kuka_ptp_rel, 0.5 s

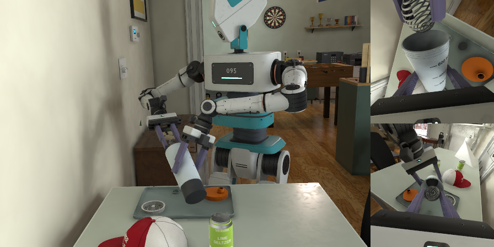R joints 26 61 -41 125 -110 35 -9, 471 -106 204, 50 71 -50, 82 -57 0, 49. L joints 78 21 -92 95 -124 66 -28, 545 -2 129, 42 -21 -88, -84 26 -47, 85. Torso joints 377. Base. Camera 1534 699 603, -80 -55 -23, -56 83 -5

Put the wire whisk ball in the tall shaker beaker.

R: PTP_REL {A1 1.69, A2 -4.52, A3 -1.39, A4 -1.89, A5 -4.07, A6 2.75, A7 1.84}
R: GRIP(42.7)
L: GRIP(71.5)
